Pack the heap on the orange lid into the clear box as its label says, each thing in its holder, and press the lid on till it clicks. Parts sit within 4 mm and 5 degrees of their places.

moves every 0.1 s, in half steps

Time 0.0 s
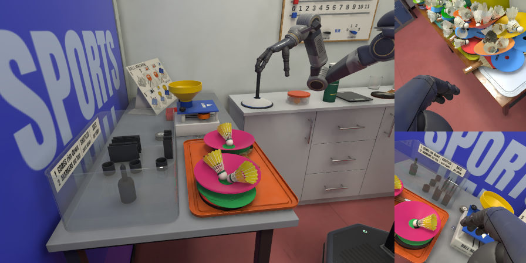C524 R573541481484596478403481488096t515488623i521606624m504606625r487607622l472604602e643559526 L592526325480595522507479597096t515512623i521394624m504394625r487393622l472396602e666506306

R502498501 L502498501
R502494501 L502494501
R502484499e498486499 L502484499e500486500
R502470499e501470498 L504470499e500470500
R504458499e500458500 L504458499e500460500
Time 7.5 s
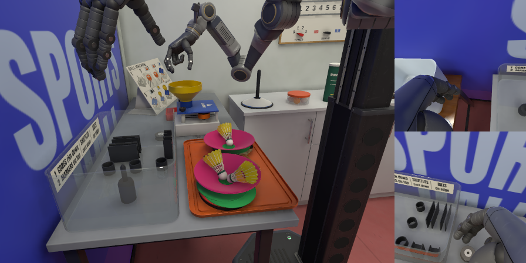C524 R482534467510586451401514504047t515515624i524575625m507578625r490540566l479539559e549543519 L472507341508593535578472556096t515512623i521394624m504394625r487393622l472396602e548484299

R528564410481502474500t500510500i500490500m500488500e504536455 L520522495502554509500
R530562409486504475500t500509500m500493500e508532457 L520520495501554513500
R533560407491508479500t500504500m500495500e507534452 L521520498500554515500
R537558407496512484500t500503500m500497500e509534448 L521522498500552515500
R539556407501514488500i500498500e508530450 L521522498499552516500
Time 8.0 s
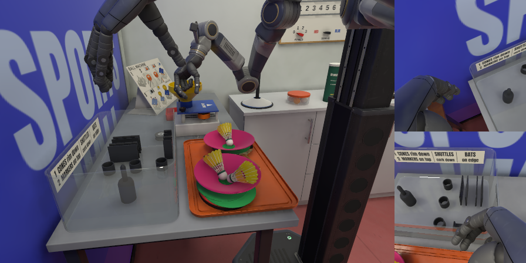C524 R491551440523578442406534509028t515525624i524567625m506567625r490540566l479539559e552553505 L477514340513594530598483509096t515512623i521394624m504394625r487393622l472396602e557498295

R543552408505516489500t501509498i499495499m500495498r500500498l500500499e508526450 L520520497499552518500
R549550408509518492500t500502500i500499500m500499500r500500499l500500501e506522450 L521520498498552520500
R555548410509518496500i500502500l500500501e502518451 L523522498500552521500
R556546412511518499500r500500501e497516453 L523524498500552523500
R552544419509516498500e494510457 L523524498499550525500
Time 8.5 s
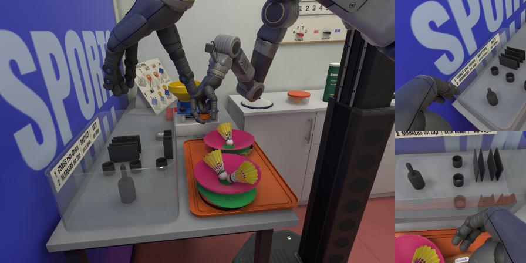C524 R505565415518582445411538527024t515527624i524566625m506566625r490540566l479539560e553559492 L483520339507597524592503460096t515512623i521394624m504394625r487393622l472396602e564512296

R544548427506512500500e496508463 L526526497499548527500
R532552440 L528528498498548529500
R520548458 L530532496498548530500
R509526482500500500500 L532536497499546531500
R502506499 L537542496501542534500e538554528
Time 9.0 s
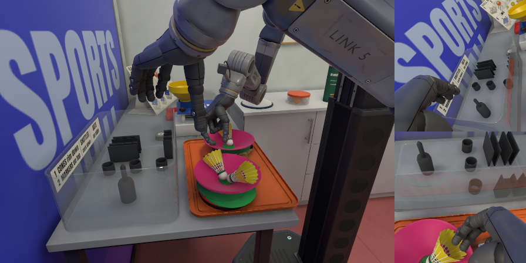C524 R511576402516583446413537531024t515527625i524566625m506566625r490540566l479539560e555561485 L490530337489596524561526425096t515512623i521394624m504394625r487393622l472396602e572527302

L543552494502540538500
L543552494500534535500
L526530497500518521500
L510508501
R501500502 L501500502
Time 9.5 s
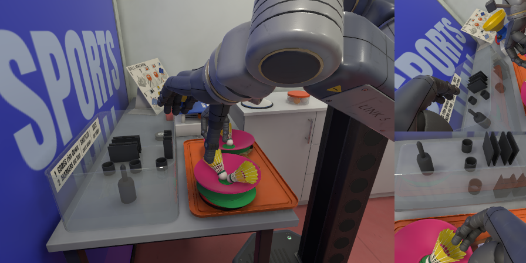C524 R511575402516583446413537531024t515527625i524566625m506566625r490540566l479539560e555561485 L496538336475592529539537416096t515512623i521394624m504394625r487393622l472396602e581538310

hold
hold
hold
R503498503 L505496504
hold
R503498503
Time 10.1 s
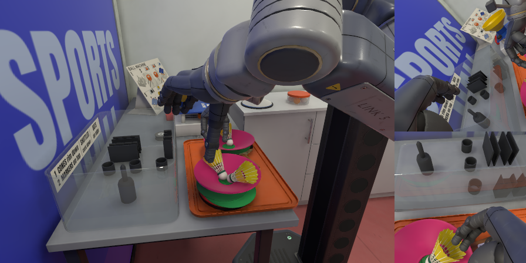C524 R511575403516583446413537531024t515527625i524566625m506566625r490540566l479539560e555561485 L496538336475593529539537416096t515512623i521394624m504394625r487393622l472396602e581538310

hold
hold
R506516493500502500500
R511532484499502498500
R510534480
R507530483e503500497
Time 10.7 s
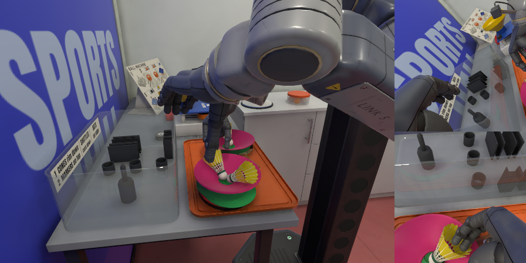C524 R513581399516582446413538532024t515527625i524566625m506566625r490540566l479539560e558562484 L496538336475593529539537416096t515512623i521394624m504394625r487393622l472396602e581538310

R505518491
hold
hold
R503498503
Rt500505500i500497500m500496500
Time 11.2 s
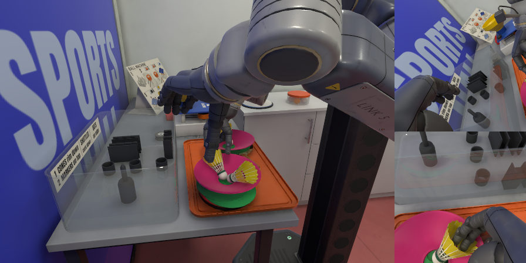C524 R513583398516582446413538532024t515527625i524566625m506566625r490540566l479539560e558562484 L496538336475593529539537416096t515512623i521394624m504394625r487393622l472396602e581538310

Rt500506500i500496500m500495500
Rt500506500i500496500m500495500
Rt500505500i500496500m500495500
Rt500505500i500496500m500495500
Rt500505500i500495500m500494500
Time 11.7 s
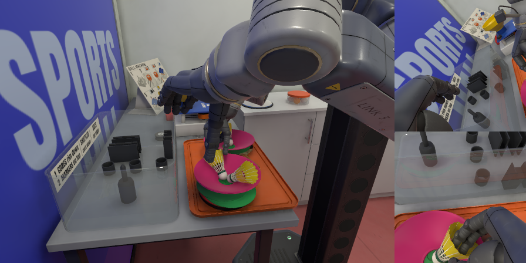C524 R513583398516582446413538532008t515536625i524560625m506557626r490540566l479539560e558562484 L496538336475593529539537416096t515512623i521394624m504394625r487393622l472396602e581538310

Rt500505500i500495500m500494500
Rt500505500i500495500m500494500
Rt500501499i500498500m500499499
Rt500504498m500499498r500500499l500500499
R501496502r500500498l500500498
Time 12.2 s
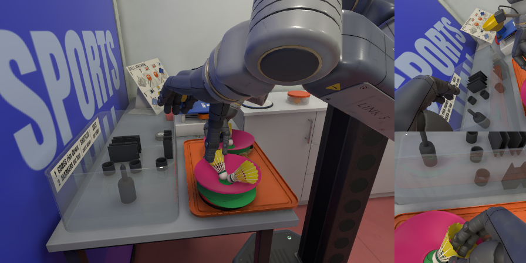C524 R513583398516582446413538532003t515538624i524556626m507554625r490540566l479539560e558562484 L496538336475593529539537416096t515512623i521394624m504394625r487393622l472396602e581538310

R497472503r500500497l500500497
R493446504499500502500
R481430509492500506500
R466422517487502509500e464488510
R454418524482504513500e470488516
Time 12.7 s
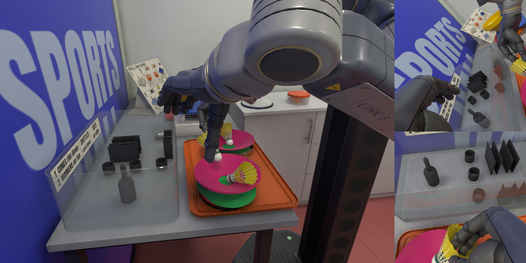C524 R507566400511579440412536531002t515538624i524557626m507554625r490540563l479539557e549560484 L496538336475593529539537416096t515512623i521394624m504394625r487393622l472396602e581538310

R445416526477504516500e482490520 L503498503
R442416527477504521500e484490520
R440416527481504524500e476488518
R437420526487504523500e462480518
R431426524493504523500e447472518
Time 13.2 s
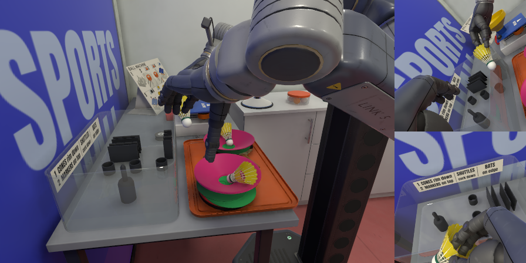C524 R489543406494569428407522529002t515538624i524557626m507554625r490540563l479539557e542556489 L496538336475593529539537416096t515512623i521394624m504394625r487393622l472396602e581538310

R423436522502502523500e434462519
R415448521512500522500e429452517
R405466519524496524500e432446514
R401488513533492522500e437446511
R402514507542488520500e444448507
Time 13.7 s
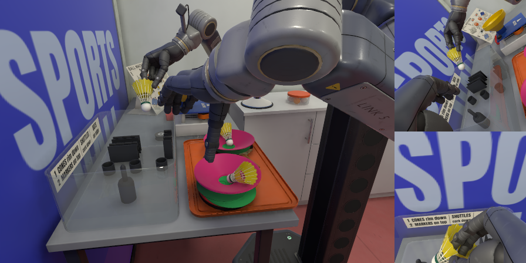C524 R462534411482580443403496526002t515538624i524557626m507554625r490540563l479539557e523542493 L496538336475593529539537416096t515512623i521394624m504394625r487393622l472396602e581538310

R405532504546486520500e452452501
R413546500549484518500e460458495
R419554500549484518500e464460488
R421558500548484516500
R425564499546482513500
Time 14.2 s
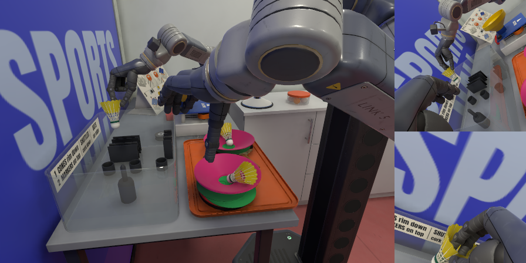C524 R437548412474594480403474503002t515538624i524557626m507554625r490540563l479539557e511530491 L496538336475593528539537416096t515512623i521394624m504394625r487393622l472396602e581538310

R440572499540484512500
R459578499531486509500
R479580500517492505500e502510486
R493580502507496504500e509518490
R501578502e513524489
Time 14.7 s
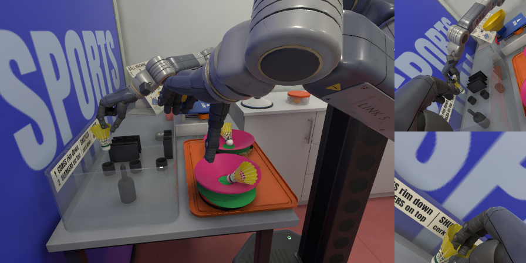C524 R428569412469595496406469489002t515538624i524557626m507554625r490540563l479539557e510530486 L496538336475593529539537416096t515512623i521394624m504394625r487393622l472396602e581538310

R503568503
R504542501500500500500
hold
hold
hold
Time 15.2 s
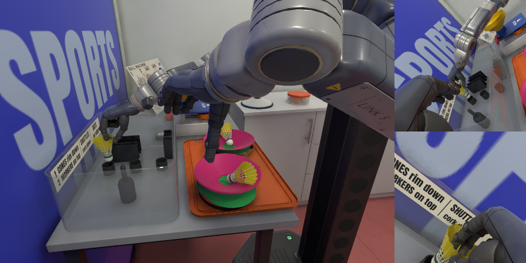C524 R428577412469595496406469489002t515538624i524557626m507554625r490540563l479539557e512533484 L496538336475593529539537416096t515512623i521394624m504394625r487393622l472396602e581538310

R501510502498500508500
R502524501496500515500
R504530501497500512500
R503528503
R503526503
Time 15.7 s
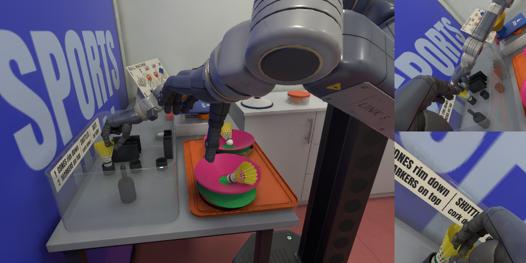C524 R428584412462593495408462489002t515538624i524557626m507554625r490540563l479539557e515538484 L496538336475593529539537416096t515512623i521394624m504394625r487393622l472396602e581538310

R504526501
R503522503
R502516501
R502510501
R503502503
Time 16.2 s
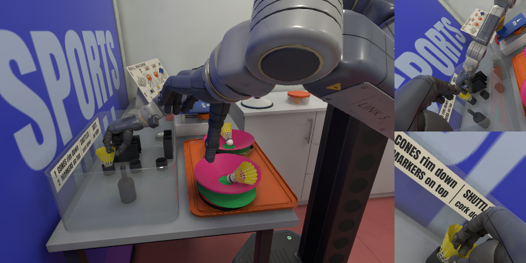C524 R428588412462593495408462489002t515538624i524557626m507554625r490540563l479539557e516539482 L496538336475593529539537416096t515512623i521394624m504394625r487393622l472396602e581538310

hold
hold
Rt501502500m500499500
Rt500501500i500499500
Rt500499500i500501500m500501500
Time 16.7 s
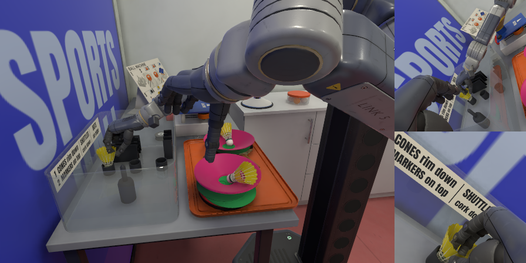C524 R428588412463593495408462489003t515538625i524557626m507555625r490540563l479539557e516539483 L496538336475593529539537416096t515512623i521394624m504394625r487393622l472396602e581538310

Rt500498500i500503500m500502500
Rt500497500i500504500m500504500
Rt500496500i500505500m500505500
Rt500495500i500505500m500507500r500500501l500500501
Rt500496500i500503500r500500502l500500502
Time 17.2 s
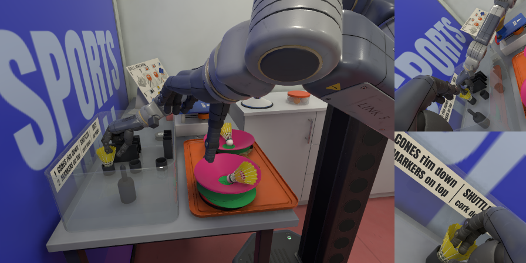C524 R428588412463593495408462489015t515533625i524563626m507562625r490540564l478539558e516539483 L496538336475593529539537416096t515512623i521394624m504394625r487393622l472396602e581538310

Rt500497500
Rm499501500r500500502
R502496501
R508480502e493492509
R515460504e493490517
R515444504l501500501e495488517
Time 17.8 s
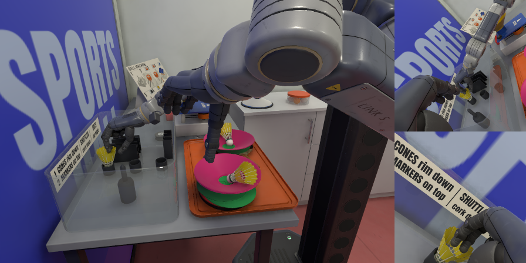C524 R430584412462593495408462489018t515531625i524564626m506564625r490540566l478539559e516538485 L496538336475593529539537416096t515512623i521394624m504394625r487393622l472396602e581538310

R512430503e490482514
R510420501504496499500e482474513
R517414492509490498500e474466511
R537424473514482496500e472464502
R561442455521474493500e473464492
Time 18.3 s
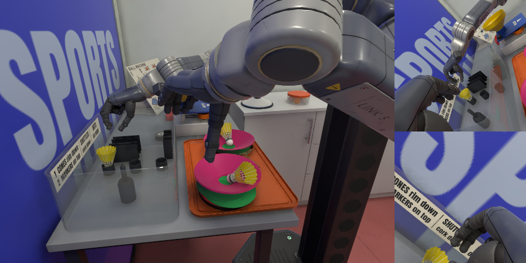C524 R435563409464593498409464480018t515531625i524564626m506564625r490540566l479539560e511531488 L496538336475593529539537416096t515512623i521394624m504394625r487393622l472396602e581538310

R579462442525468493500e474466482
R588478434527462491500e475468472
R589488436530458490500e474466468
R588490440532456490500e474464466
R588492448529454492500e479468465
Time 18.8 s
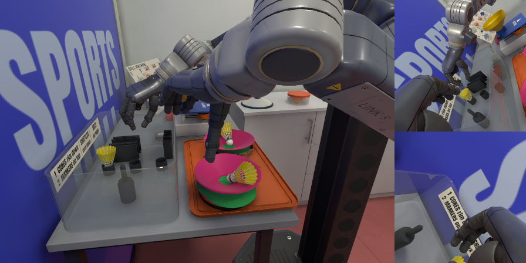C524 R459557392470595512422482440018t515531625i524564626m506564625r490540566l479539560e504522481 L496538336475593529539537416096t515512623i521394624m504394625r487393622l472396602e581538310

R590496455527452491500e482470468
R590500463527452493500
R590502470527452493500
R590506476527452493500
R591510480526452495500e492480471
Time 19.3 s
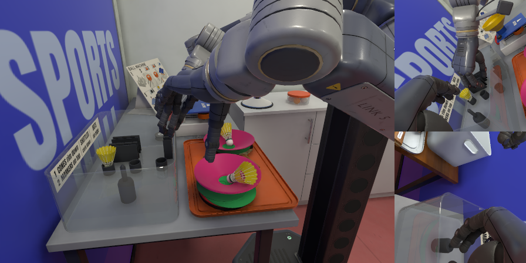C524 R483558383467592523457507410018t515531625i524564626m506564625r490540566l479539560e500515472 L496538336475593529539537416096t515512623i521394624m504394625r487393622l472396602e581538310

R592512485526450497500e492478469
R593514489524450496500e495482467
R596516492524450496500
R601518496525450499500
R607520497525452501500
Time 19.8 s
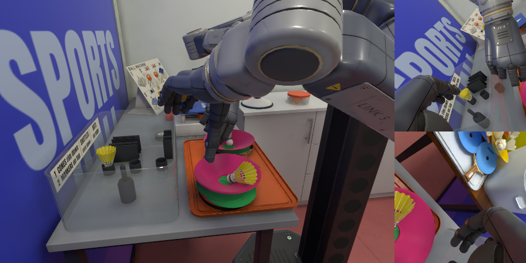C524 R509562379457586527504531405018t515531625i524564626m506564625r490540566l479539560e499511462 L496538336475593529539537416096t515512623i521394624m504394625r487393622l472396602e581538310

R611522497523456500500e509494438
R607526497521460500500e514496435
R595532502516468501500e518506443
R557544510508482500500e514518473
R517552513502494499500
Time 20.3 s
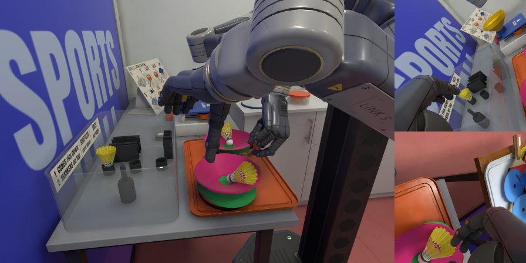C524 R534571379447581525533547418018t515531625i524564626m506564625r490540566l479539560e503512448 L496538336475593529539537416096t515512623i521394624m504394625r487393622l472396602e581538310

R499534512
R498510506500500500500
hold
R502498501
hold
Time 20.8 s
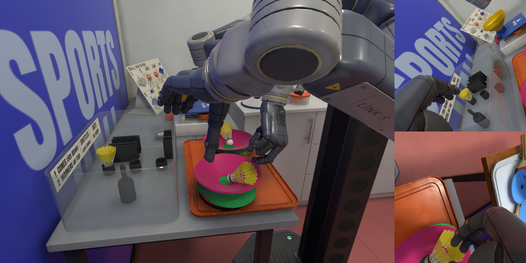C524 R534575380447581525534547419018t515531625i524564626m506564625r490540566l479539560e504514449 L496538336475593529539537416096t515512623i521394624m504394625r487393622l472396602e581538310

hold
R489510501503506497500t500497500i500502500m500503500
R479520500506510493500
R479524502504510493500
R482524505501506496500
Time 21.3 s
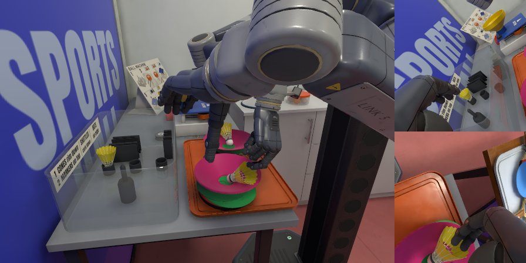C524 R530579380452582530531549418023t515528625i524566626m506566625r490540566l479539560e504516450 L496538336475593529539537416096t515512623i521394624m504394625r487393622l472396602e581538310

R487524509
R488520511
R493510509500500500500
hold
R504500501
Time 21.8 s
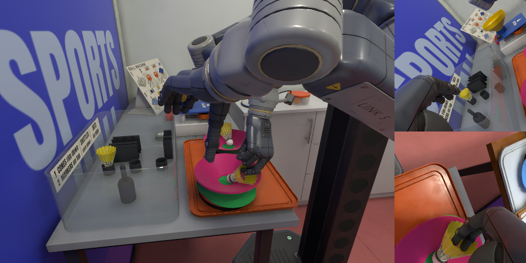C524 R527583382453582531530549418024t515528625i524566626m506567625r490540566l479539560e504518453 L496538336475593529539537416096t515512623i521394624m504394625r487393622l472396602e581538310

hold
hold
hold
Rt500506500i500493500m500495500
hold
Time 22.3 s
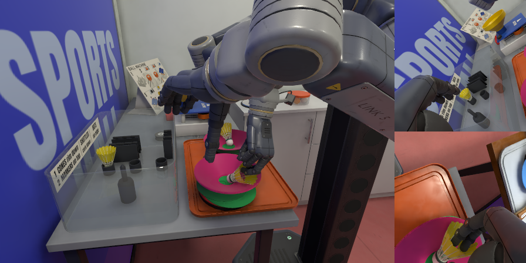C524 R527583382453582531530549418018t515530625i524562626m506564625r490540566l479539560e504518453 L496538336475593529539537416096t515512623i521394624m504394625r487393622l472396602e581538310

Rt500506500i500492499m500495500
Rt500505500i499492499m500495500
Rt500505500m500495500
Rt500505500i500495500m500495500
Rt500505500i500496500m500495500
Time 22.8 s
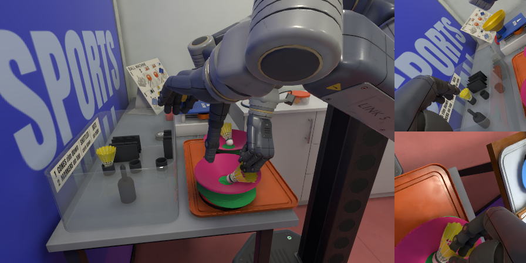C524 R527583382453582531530549418003t515537625i524553626m506557626r490540566l479539560e504518453 L496538336475593529539537416096t515512623i521394624m504394625r487393622l472396602e581538310

Rt500500499i500499500m500494500
Rt500504498i499498499m500499499r500500499l500500499
Rt500505498r500500498l500500498
R499484504
R495456505r500501498l500500498e489474501
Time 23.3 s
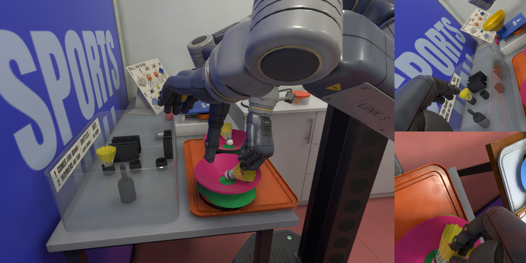C524 R527581382453582531530549418002t515538624i523552626m506556625r490540564l479539558e504518453 L496538336475593529539537416096t515512623i521394624m504394625r487393622l472396602e581538310

R481434507496504499500
R463424514488512497500
R446418522482518497500
R432416526476524495500
R427416529471530492500e491484589
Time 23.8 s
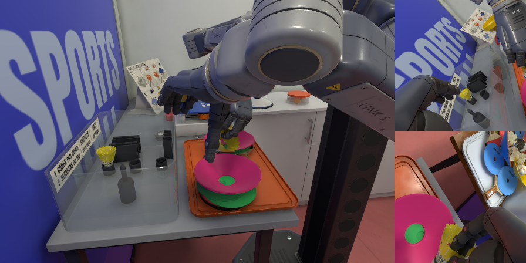C524 R513559386461589524518533407002t515538624i523552626m506556625r490541563l479539557e499511466 L496538336475593529539537416096t515512623i521394624m504394625r487393622l472396602e581538310

R425416529467534493500e499490591
R423420530465536492500e509500586
R418426533465538490500e516510582
R414438538463540490500e524520576
R408452544463542490500e531528573
